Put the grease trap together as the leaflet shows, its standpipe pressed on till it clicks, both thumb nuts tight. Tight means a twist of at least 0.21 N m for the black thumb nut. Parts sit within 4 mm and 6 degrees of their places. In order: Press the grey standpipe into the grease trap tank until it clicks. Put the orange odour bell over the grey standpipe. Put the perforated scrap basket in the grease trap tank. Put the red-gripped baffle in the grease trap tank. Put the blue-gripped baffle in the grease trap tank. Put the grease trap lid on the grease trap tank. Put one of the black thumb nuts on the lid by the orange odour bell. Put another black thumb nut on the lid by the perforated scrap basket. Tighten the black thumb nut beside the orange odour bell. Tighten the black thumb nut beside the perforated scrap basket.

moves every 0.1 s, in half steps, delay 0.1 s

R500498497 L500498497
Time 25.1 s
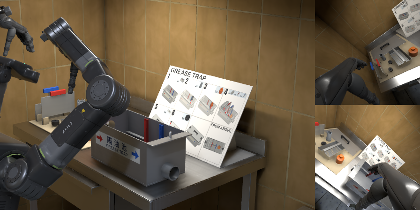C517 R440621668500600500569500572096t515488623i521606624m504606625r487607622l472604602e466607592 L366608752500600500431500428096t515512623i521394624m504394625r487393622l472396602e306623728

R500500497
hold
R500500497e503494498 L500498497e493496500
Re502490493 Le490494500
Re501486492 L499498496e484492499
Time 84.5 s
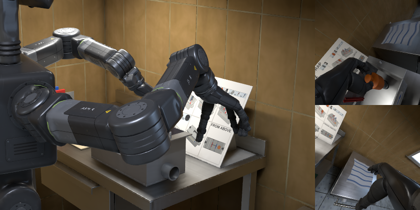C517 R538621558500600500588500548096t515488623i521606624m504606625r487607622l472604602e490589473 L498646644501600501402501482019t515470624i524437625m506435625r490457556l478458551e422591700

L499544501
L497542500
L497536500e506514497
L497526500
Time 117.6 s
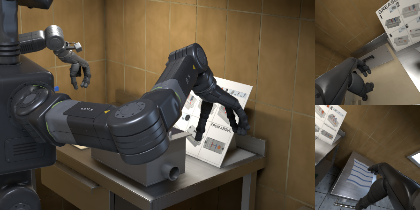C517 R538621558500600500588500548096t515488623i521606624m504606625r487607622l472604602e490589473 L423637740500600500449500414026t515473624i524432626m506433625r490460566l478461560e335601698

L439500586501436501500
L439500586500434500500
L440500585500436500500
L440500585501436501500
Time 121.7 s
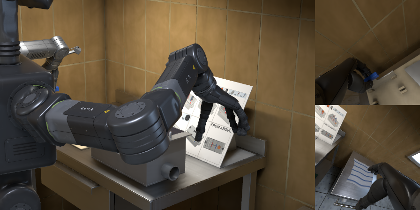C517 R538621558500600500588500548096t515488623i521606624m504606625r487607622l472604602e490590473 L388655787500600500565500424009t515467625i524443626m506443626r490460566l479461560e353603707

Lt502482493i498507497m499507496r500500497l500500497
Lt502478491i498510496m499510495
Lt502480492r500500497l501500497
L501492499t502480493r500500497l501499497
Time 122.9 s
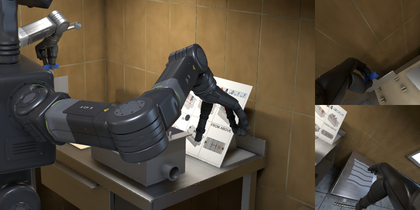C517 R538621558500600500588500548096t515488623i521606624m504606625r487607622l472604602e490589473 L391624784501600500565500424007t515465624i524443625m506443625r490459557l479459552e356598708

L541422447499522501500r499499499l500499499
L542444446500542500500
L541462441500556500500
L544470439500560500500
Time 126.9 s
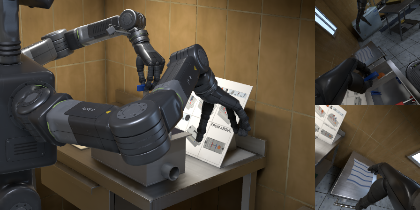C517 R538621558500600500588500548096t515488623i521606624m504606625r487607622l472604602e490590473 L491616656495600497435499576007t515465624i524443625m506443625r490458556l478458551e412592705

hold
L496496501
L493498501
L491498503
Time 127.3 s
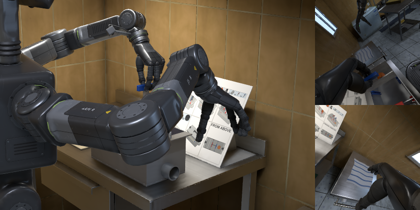C517 R538621558500600500588500548096t515488623i521606624m504606625r487607622l472604602e490590473 L491617656495600497435499576007t515465624i524443625m506443625r490458556l478458551e412592705

L493496501
hold
hold
hold
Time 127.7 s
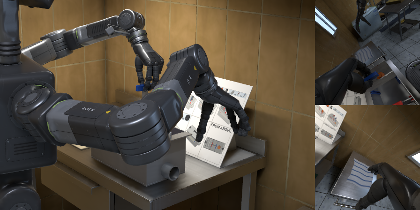C517 R538621558500600500588500548096t515488623i521606624m504606625r487607622l472604602e490590473 L490617656495600497435499576007t515465624i524443625m506443625r490458556l478458551e411593706

L497498500
L496502498
L496506498500502500500
L494508500
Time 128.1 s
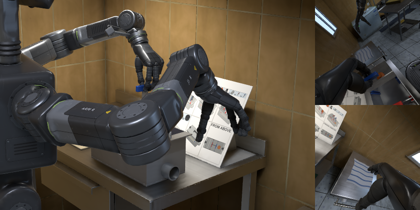C517 R538621558500600500588500548096t515488623i521606624m504606625r487607622l472604602e490590473 L490618656495600497435499576007t515465624i524443625m506443625r490458556l478458551e411593706

L497508500
L499506501
L501506504
L503506506
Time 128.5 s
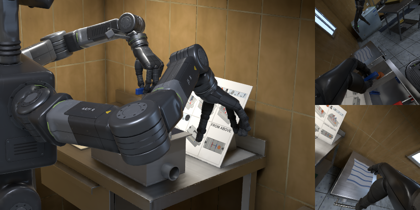C517 R538621558500600500588500548096t515488623i521606624m504606625r487607622l472604602e490590473 L490619656495600497436499577007t515465624i524443625m506443625r490458556l478458551e411594706

L501506504
L500508503
L497508500
L497508500
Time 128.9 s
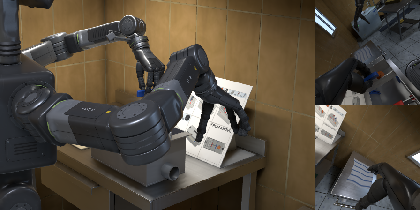C517 R538621558500600500588500548096t515488623i521606624m504606625r487607622l472604602e490590473 L491622656495600497436499577007t515465624i524443625m506443625r490458556l478458551e412595706

L494508500
L493508498500500497500
L493508498
L494506497503500497500
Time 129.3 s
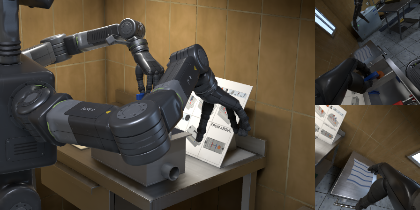C517 R538621558500600500588500548096t515488623i521606624m504606625r487607622l472604602e490590473 L491624656496600497436500577007t515465624i524443625m506443625r490458556l478458551e411596706

L494508497
L493508496503500497500
L492508497
L494504497
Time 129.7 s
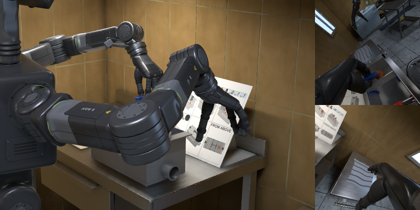C517 R538621558500600500588500548096t515488623i521606624m504606625r487607622l472604602e490590473 L490627655497600499436499577007t515465624i524443625m506443625r490458556l478458551e409598707

hold
hold
hold
L496506501501500499500
L494518500
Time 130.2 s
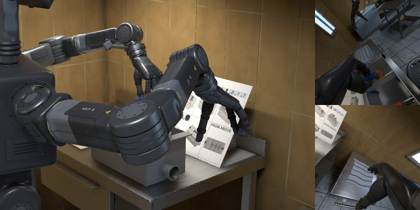C517 R538621558500600500588500548096t515488623i521606624m504606625r487607622l472604602e490590473 L490627655498600499436499577007t515465624i524443625m506443625r490458556l478458551e409598707

L494528500500500497500
L496532498500500497500
L496540498
L496550498e496516501
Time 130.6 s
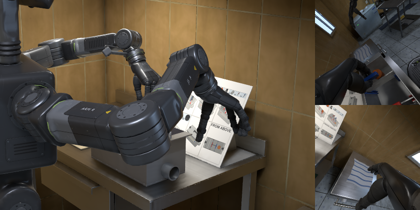C517 R538621558500600500588500548096t515488623i521606624m504606625r487607622l472604602e490590473 L490634655499600500436500577007t515465624i524443625m506443625r490458556l478458551e408602707

L497556500
L499556501
L497554500
L497550500
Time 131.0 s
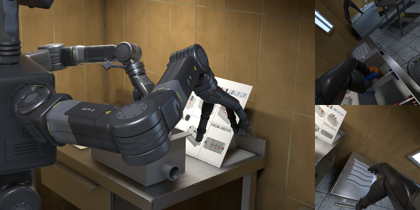C517 R538621558500600500588500548096t515488623i521606624m504606625r487607622l472604602e490590473 L490646655499600500436500577007t515465624i524443625m506443625r490458556l478458551e407606708

L497536500
L497524500
L497514500
L497512500
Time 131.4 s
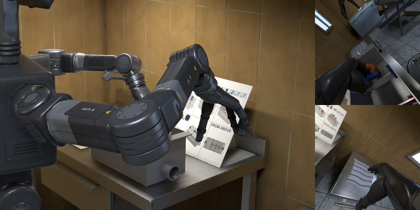C517 R538621558500600500588500548096t515488623i521606624m504606625r487607622l472604602e490590473 L490653655499600500436500577007t515465624i524443625m506443625r490458556l478458551e406610708

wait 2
Lt501485495i498508497m500507497r500499500
Lt500495499i499503499m500502499
Lt500501500i500499500m500499500r500501500
L497494503t500501500r500501500
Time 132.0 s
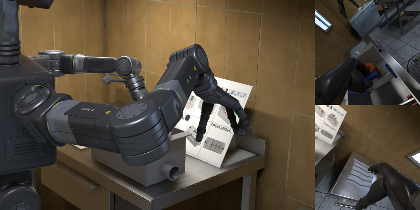C517 R538621558500600500588500548096t515488623i521606624m504606625r487607622l472604602e490590473 L489654655499600500436500577008t515466624i523443625m506443625r490457556l478458551e406610707

L497476503t500502500i500498500m500498500
L496454510t500502500i500498500m500498500
L491434531501500499500t500505500i500494500m500494500r500500501l500501501e487468507
L485428556501496499500t500502500i500497500m500497500r500501502l501502503e470464512
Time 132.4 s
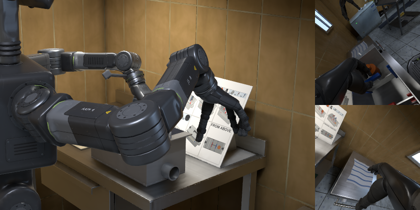C517 R538621558500600500588500548096t515488623i521606624m504606625r487607622l472604602e490590473 L489649656499600500436500577013t515468624i523440625m506440625r490458556l478458551e406608708

L480442575501480499500t500505500i500494500m500494500r500501506l501502505
L476462584500464500500t500501500i500497500m500497500r500501504
L473480596500452500500t500504500i500496500m500496500
L472490607500446500500t500502500r500500502l500500502
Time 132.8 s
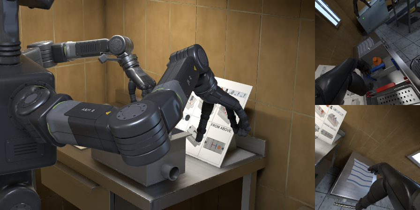C517 R538621558500600500588500548096t515488623i521606624m504606625r487607622l472604602e491590474 L484638674500600500421500561023t515472624i523434625m506434625r490460561l479461556e394602711

L471496614500448500500t500502500i500498500m500498500
L472500613500452500500t500501500r500500502l500500502e438492504
L471506611500456500500t500501500r500500502l500500502
L471508611500458500500i500499500m500499500r500500502
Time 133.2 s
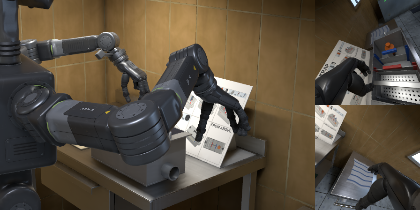C517 R538621558500600500588500548096t515488623i521606624m504606625r487607622l472604602e490589473 L479638697500600500405500531027t515474624i523432625m506432625r490460564l478461558e380601712

L471512611500458500500r500500502
L472512613500456500500
L472516613503456500500
L472518610503458500500
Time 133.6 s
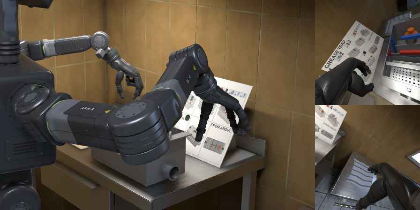C517 R538621558500600500588500548096t515488623i521606624m504606625r487607622l472604602e490590473 L473641717500600499400500504028t515475624i523431625m506431625r490460566l478461559e374602712

L472520610503458500500
L472522610500458500500e492498500
L472526610500458500500e493500498
L472526610501458499500e504504502
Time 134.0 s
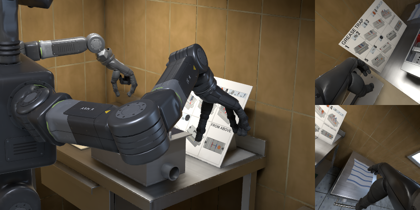C517 R538621558500600500588500548096t515488623i521606624m504606625r487607622l472604602e490590473 L467646742500600499404500471028t515475624i523431625m506431625r490460566l478461559e370603711

L472530607503458500500e510504502
L472532607501456501500
L474532606501450501500
L477536600503446500500
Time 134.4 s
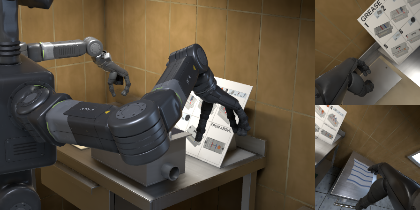C517 R538621558500600500588500548096t515488623i521606624m504606625r487607622l472604602e491590473 L461653764499600499418499443028t515475624i523431625m506431625r490460566l478461559e373604712

L478540593503452500500
L480546586501464499500
L483550569501480499500
L488552551
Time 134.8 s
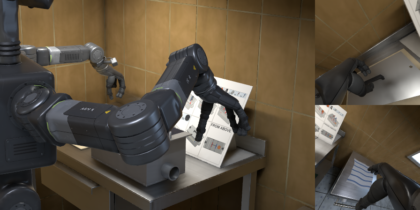C517 R538621558500600500588500548096t515488623i521606624m504606625r487607622l472604602e491590473 L456662782500600499435499424028t515475624i523431625m506431625r490460566l478461559e382608712

L494544528
L498530510
L500514500
hold
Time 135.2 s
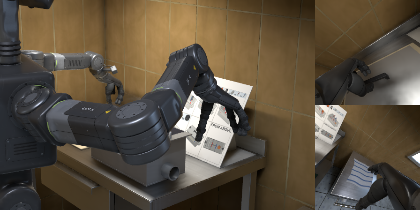C517 R538621558500600500588500548096t515488623i521606624m504606625r487607622l472604602e490590473 L455669785500600500436500424028t515475624i523431625m506431625r490460566l478461559e386611711

hold
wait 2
L501498499
L503498497
hold
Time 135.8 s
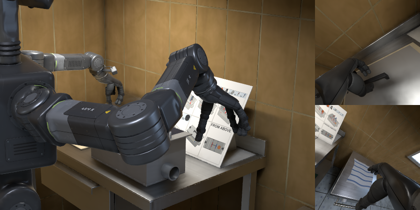C517 R538621558500600500588500548096t515488623i521606624m504606625r487607622l472604602e490590473 L456669785500600500436500424028t515475624i523431625m506431625r490460566l478461559e386611711

hold
hold
L500512497
L499530499
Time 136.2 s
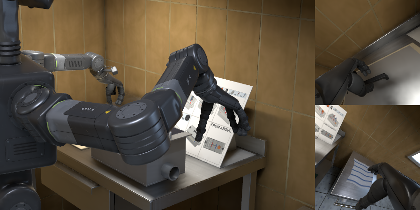C517 R538621558500600500588500548096t515488623i521606624m504606625r487607622l472604602e490590473 L456670785500600500436500424028t515475624i523431625m506431625r490460566l478461559e386611711

L499540499i500501500m500501500
L500538500i500499500m501500500
L500530497t501495499i500502499m500502499
L499522499t500498500i500502500m500502500
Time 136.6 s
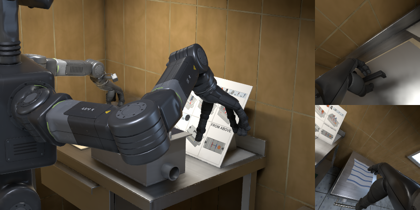C517 R538621558500600500588500548096t515488623i521606624m504606625r487607622l472604602e490590473 L456678785500600500436500424027t515474624i523431625m507432625r490460566l478461559e388615711

Lt500496500i500504500m500504500
L499502499t500497501m500504501
Lt500496500i500504500m500504500
Lt500496500i500504500m500505500
